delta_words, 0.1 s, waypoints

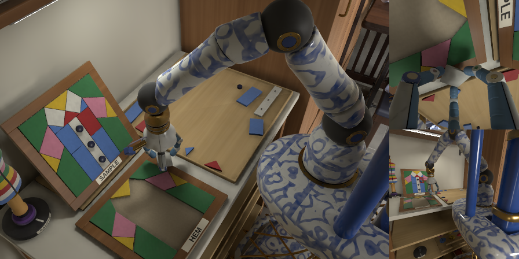R -95 783 618, 0 99 10, -11 -10 99, 45, tips 0 -30 146, 26 15 146, -27 15 146. Base. Camera 845, -1 73 68, 100 1 0

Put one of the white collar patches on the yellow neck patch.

R left 40 down 2 near 40 tipnear 1 ccw 1 close 15t500505499i492496498m508496498 B500501501
